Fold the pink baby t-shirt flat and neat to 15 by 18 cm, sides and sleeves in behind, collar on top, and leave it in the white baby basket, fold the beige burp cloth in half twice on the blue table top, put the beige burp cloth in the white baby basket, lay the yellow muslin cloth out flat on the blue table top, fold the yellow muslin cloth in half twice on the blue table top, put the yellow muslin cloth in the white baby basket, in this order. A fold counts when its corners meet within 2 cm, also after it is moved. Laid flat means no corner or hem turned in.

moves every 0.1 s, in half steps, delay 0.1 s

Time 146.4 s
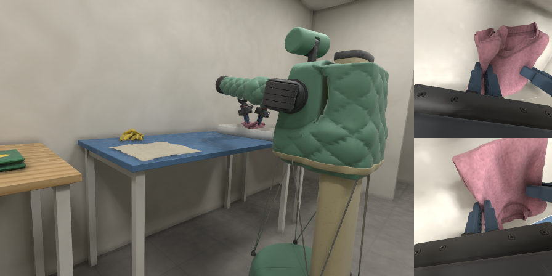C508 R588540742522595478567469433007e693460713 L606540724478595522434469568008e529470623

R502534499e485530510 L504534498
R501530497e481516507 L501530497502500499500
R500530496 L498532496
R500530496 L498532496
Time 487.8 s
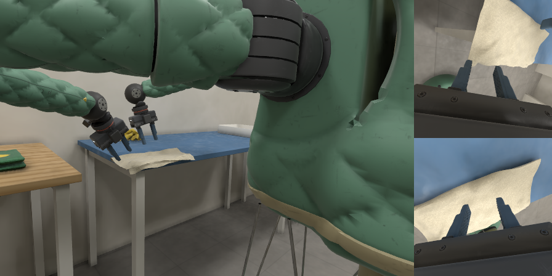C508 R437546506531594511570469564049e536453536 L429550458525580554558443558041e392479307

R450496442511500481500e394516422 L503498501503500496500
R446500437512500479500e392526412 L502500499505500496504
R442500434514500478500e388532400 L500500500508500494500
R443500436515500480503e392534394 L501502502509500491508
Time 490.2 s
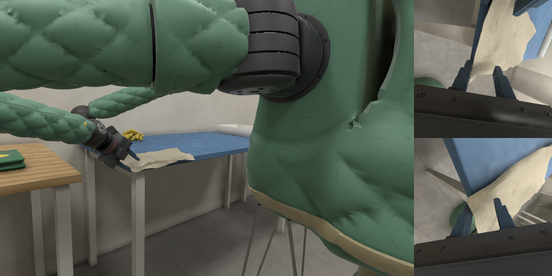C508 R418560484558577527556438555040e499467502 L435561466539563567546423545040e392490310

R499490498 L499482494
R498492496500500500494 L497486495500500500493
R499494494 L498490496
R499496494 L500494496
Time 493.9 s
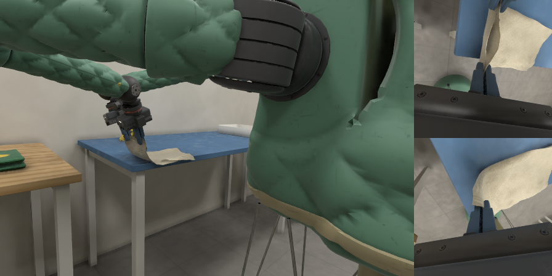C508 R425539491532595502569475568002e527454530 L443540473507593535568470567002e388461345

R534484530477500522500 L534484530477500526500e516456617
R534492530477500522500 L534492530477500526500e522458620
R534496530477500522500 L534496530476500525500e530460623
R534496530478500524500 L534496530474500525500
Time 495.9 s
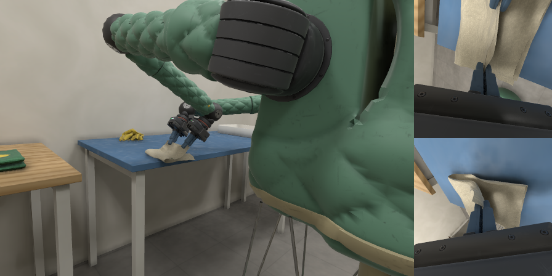C508 R461553527470576442556563554002e603494561 L479553509441576472555563554003e437449443

R514508511499500503500e506510499 L512510512
R510502506 L510506506
R505500502 L505500502
hold
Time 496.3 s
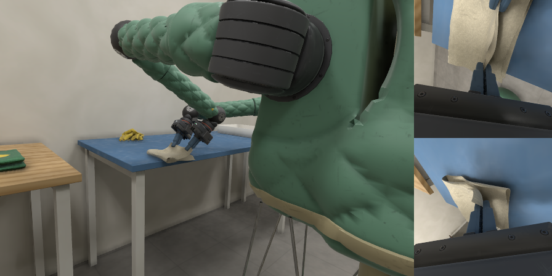C508 R464555529470575441555564554002e606494561 L481555511441575471555564554003e439451446

hold
hold
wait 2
R497498495 L498496496
hold
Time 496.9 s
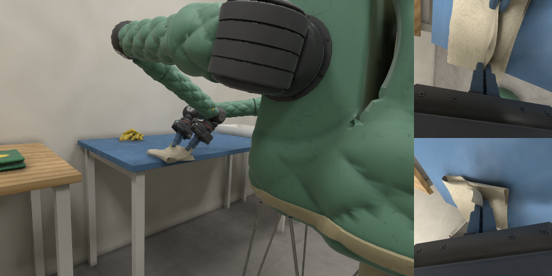C508 R464555529470575441555564554002e606494561 L481555511441575471555564554003e439451446

R498496496 L498498496
hold
hold
R502498499 L502498499499500503500
R504500503498500501500 L503500501497500504500
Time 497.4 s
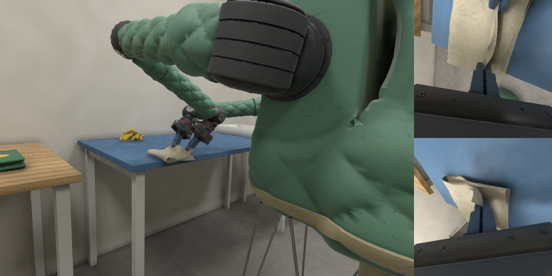C508 R463555529470575441555564554002e606494561 L481555511441575471555564554003e439451446

R508500507497500504500 L505504502
R511502508497500504500 L508506503497500504500
R509502505 L508504503
R506498504499500503500 L505502502498500501500
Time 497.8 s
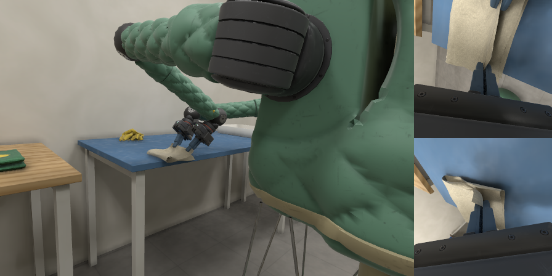C508 R465556531468573440554566552002e608496561 L483557512439573470553567552003e442452449

R503496501
hold
hold
hold
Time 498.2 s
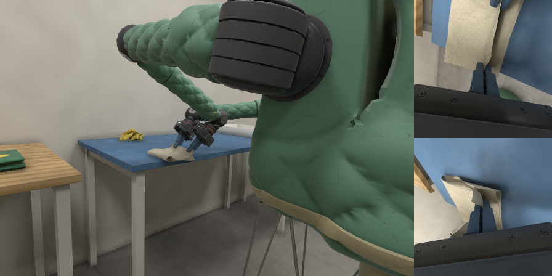C508 R466556532468573440553567552002e609496561 L483557513439573469553567552003e442453449

R498494496500500500507 L498496496500500500510
R496492495500500500515 L497494495500500500515
R495492494 L495492494
R496492491500500500508 L494492492500500500507
R496490491 L494492492
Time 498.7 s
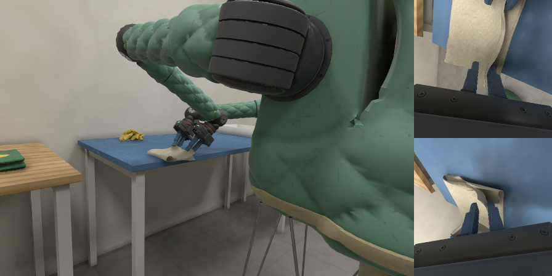C508 R465555531468573439553567552024e608496561 L482556512439573469553567552025e441452448

R497490493500500500508 L497492493501500502507
R495492494 L497490495
R497492495 L498490496500500500500
R506490504 L505490502
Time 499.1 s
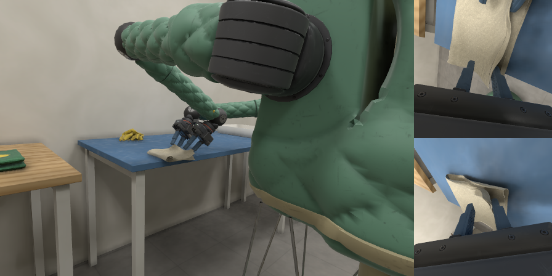C508 R464554530468573439553567552032e607496561 L481555511438573469553567552032e441451447

R516488515e503494501 L517488512
R526482521e512494501 L526482523
R530476526e518498500 L530478526
R523472520 L523472516
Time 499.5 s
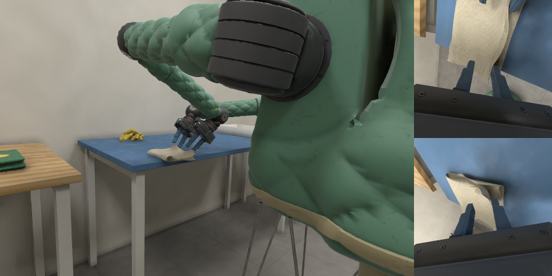C508 R469551535467573439553567552032e612493561 L486552516439573469553567552032e445451450

R513464514 L514464507e525474510
R510458513 L509458500e533452509
R515456517 L510456498502500499500e527460505
R520468519501504497500 L507468492508498498500
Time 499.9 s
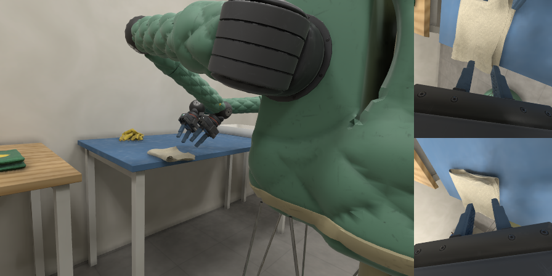C508 R471544538468573439553567552032e616490562 L488545517439573469553567552032e450440451

R521484517501508493503 L499480483514494498503
R520490515501512488500 L488486475522490494500
R521490512502516486504 L484490470530488493505
R520490508504518485500e509484500 L483492468531488492500
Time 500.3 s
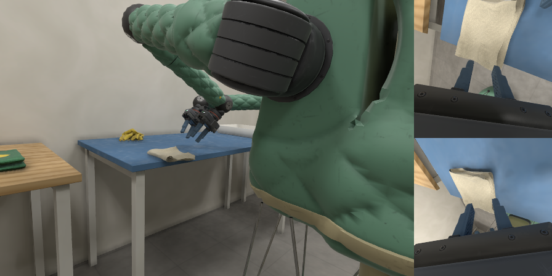C508 R476540542468575442561563548036e620487561 L487541514442578476552558563037e442436443

R521494508505518487500e509482500 L483492468531486492500
R520494508503518488500 L484492470530486493500
R520496508503520488503 L484494472531486492503
R516494506503520488500 L483494473531484490500
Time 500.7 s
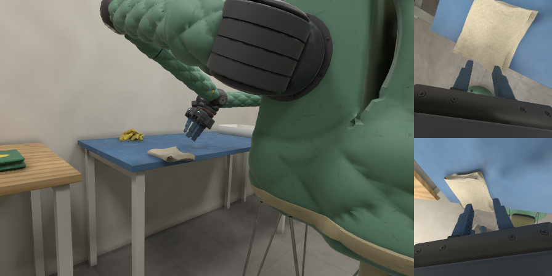C508 R481540545468580450575554539039e624483561 L483540507450586492547535581040e431434432

R515494504503518488500 L482494471531484490500
R514496502503520488500 L482494471531484490500
R513496500504522489504 L483496473530484488503
R514494502505522491500e504486500 L483496475528484489500
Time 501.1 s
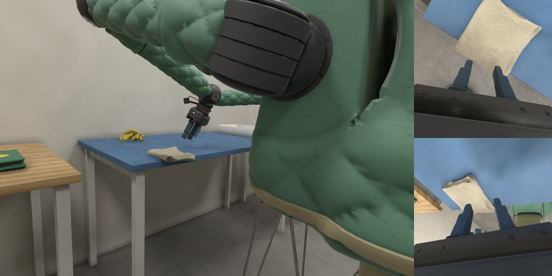C508 R484539546468584455583547529043e628480561 L480539502456590505539514591043e420434419

R514494502504522489500e500484500 L483496473528484489500
R514496498505522491500e500490500 L483496475527484487500
R511496495506524493503e502490499 L483496475527482487504
R511498490506526493500 L485496478528482489500e467524454
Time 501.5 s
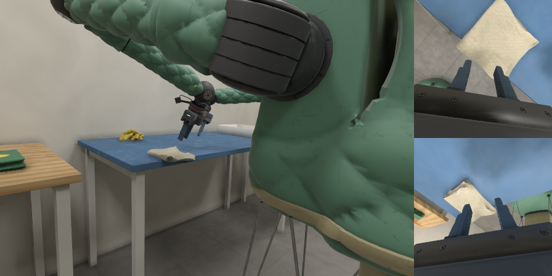C508 R487539546467587464590541515046e631475560 L476539497463591519527491596047e411437407

R511496486506526495500 L486500480528482489500e468526456
R515496480508528498500 L486498480528480489500
R516500473508528503504 L486502480526482490503
R518504469509530505500 L487502482528482489500
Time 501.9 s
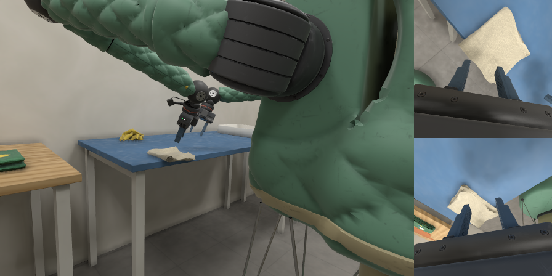C508 R490539543462589476592538498050e637473559 L473539492466588533511469594050e404442396

R519502466510532506500 L487502482528482489500
R520502462511532508500 L487504482528482489500
R520504457511532510503 L487504482528482489504
R519506456510532513500 L488506484527482487500e477548462
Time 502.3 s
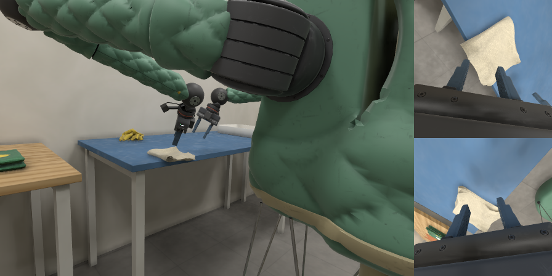C508 R494540536454588493587544479053e644473558 L470540489468583547495449586054e397451386

R517506456510530515500 L489506485525482488500
R517506456509530518500 L490508487524482486500
R512508456509528518500e503522501 L491508486524484486500
R506508457508526516500e487524504 L493510490523484487500
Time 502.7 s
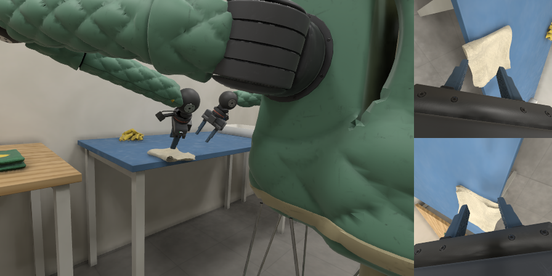C508 R498542527443582511574556464053e647476557 L468542486469576558478435573054e393461377

R499508461507526514500e475528508 L496510495520484486500e495532489
R487514460505524515500 L500516500516484483500e490552485
R479516461503520512500 L504514503513486485500e493558490
R485510474503512505500 L503512501507492492500
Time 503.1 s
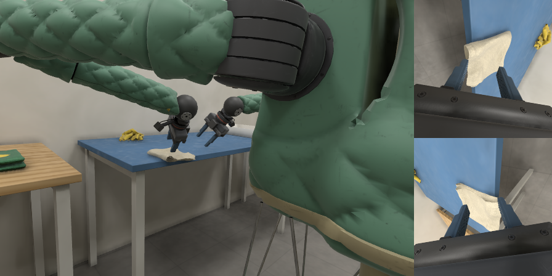C508 R496545518438574525560566454053e640483559 L467546486470571564462430560054e391472374

R494500487
hold
hold
R486508480502506504500 L504506503506494493500
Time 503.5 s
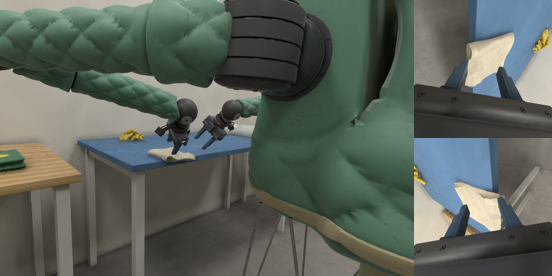C508 R495546516438573528557567452053e638484559 L468547486470570565460429558054e391473374

R471518463503512507500 L504516509510490489500
R469518462503512507500 L502520508508492489500
R479510475503508505500 L503512505506494493500
R492504484 L505504502
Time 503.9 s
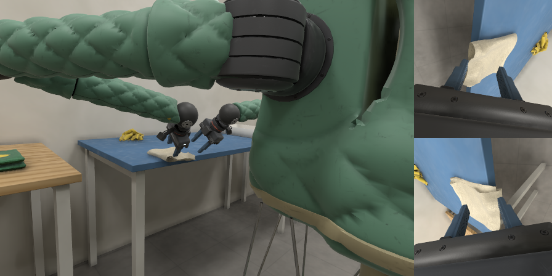C508 R490550510437570534550570450053e626491561 L468550488471569567452429552054e391480375

hold
hold
hold
R498516496e489504501 L499518498
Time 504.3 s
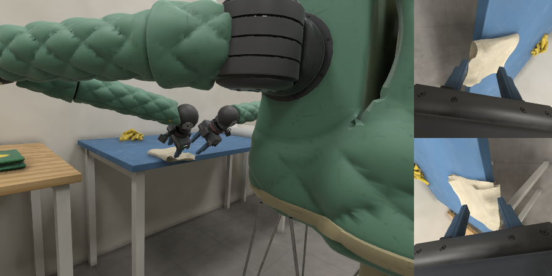C508 R489550509436569535549571450053e626491561 L469550489471568567451429551054e391480375

R497536495500500500505 L501536497500500500504
R495544498 L498544501e504530509
R493542503500500500507 L495542504500500500506e503526507
R491534509 L491534509e502522504
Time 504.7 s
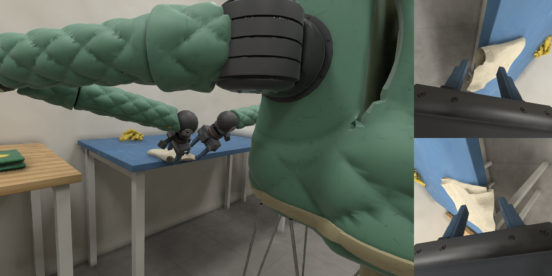C508 R488558509437569535550571449060e624495560 L468558489471568567451429551060e392486376

R488526512 L486528513e501520502
R481512516 L481514516e500508500
R477502517 L478502519e501500502
R480496518 L480496518e502498504
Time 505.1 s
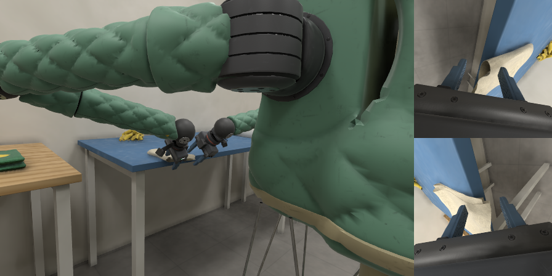C508 R485563513437569534549571449060e622496560 L465564493471569567451429551060e392487376

R484490517502500499492 L485490514502500499492e501494502
R489484510 L490484507
R495482503500500500483 L495482503500500500484
R501482497 L501482497
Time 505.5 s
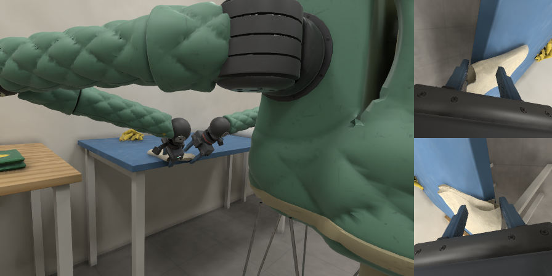C508 R482562516437569535550571450044e621495561 L462562496471568567450429551044e392485376

R504482494500500500490 L505482496500500500490
R506484493 L504484494
R502484495501500502494 L502484495501500502494
R504490494 L504490494
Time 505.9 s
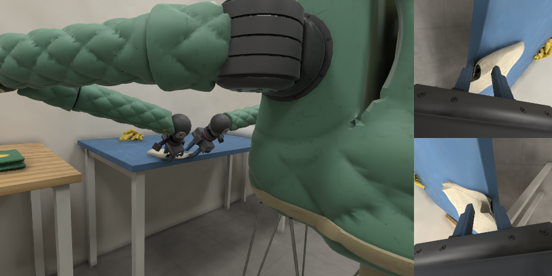C508 R483559515437569534550570449028e622494561 L463559495471569567451430551028e391484376

R502490495 L503490496
hold
hold
hold
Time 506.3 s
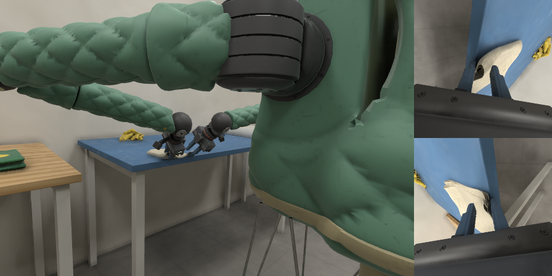C508 R483558515436569535549571450028e622493561 L463558495471568567451429551028e391483376

R503498496502500499494 L503498496500500500494
R502500495502500499488 L504500494500500500488
R502500495
R502500495500500500483 L502502495502500499485
R503500496
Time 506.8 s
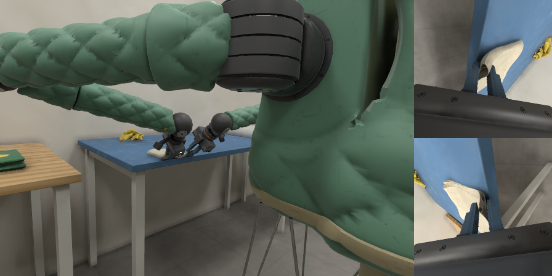C508 R483558514437569535550571450010e622494561 L463558494471568567451429550010e391484376

R503502496500502500495 L502502495500500500495
R504502494500502500495 L505502496500500500495
L505502496
hold
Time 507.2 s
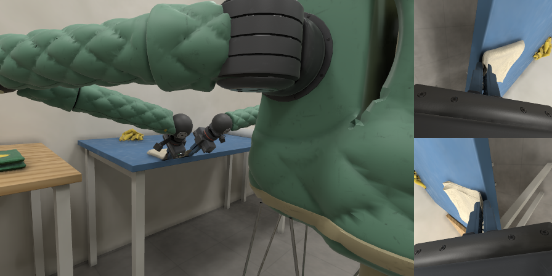C508 R484559514437569535549571449004e622494561 L464559494471568567451429550004e391485376

hold
R501498497500498500490
L501496497
R501500497499500498500
